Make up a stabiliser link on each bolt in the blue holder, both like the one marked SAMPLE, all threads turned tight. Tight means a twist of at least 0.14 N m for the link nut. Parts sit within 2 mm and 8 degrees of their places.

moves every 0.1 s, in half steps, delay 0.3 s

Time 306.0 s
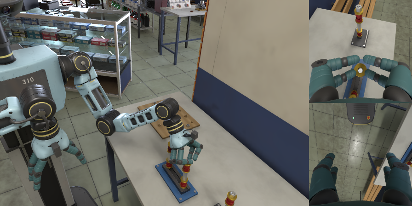C534 R440628353500600500574500567112t519434631i519566631m481566631r481434631e373585319 L542658383543578454426500433011t519515608i519488607m481483609r481517609e460655437

hold
hold
hold
hold
L489488509e504500510
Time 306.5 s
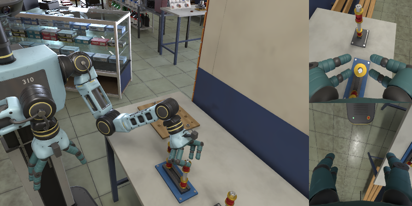C534 R440628353500600500574500567112t519434631i519566631m481566631r481434631e373585319 L542658384543578454426500433034t519525609i519475610m481474610r481526610e460656437

L484476520t500496500i500504499m500504499r500496499
L487466544500498500500
L500462567498494501500r500497499
L526472590498490501500t500499499i500501499r500498499
L554488610500484500500i500501500
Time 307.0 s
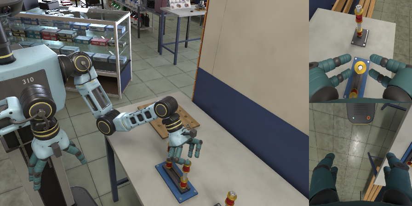C534 R440628353500600500574500567112t519434631i519566631m481566631r481434631e373585319 L541656385543578454426501433031t519524609i519476610m481476610r481524610e460656439

L574506628500480500500m500501500
L584522639500476500500
L583534646500476500500
L580542651502474499500t500500501
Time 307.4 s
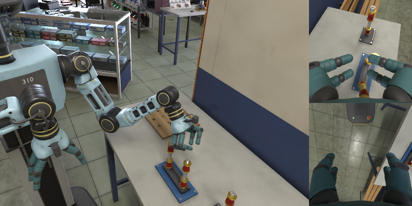C534 R440628353500600500574500567112t519434631i519566631m481566631r481434631e373585319 L547653402546577456431500427027t519522609i519479609m481478609r481522609e463655444

L570548655502472499500
L558554658502472499500
L543562660502470499500
L528566663502470499500
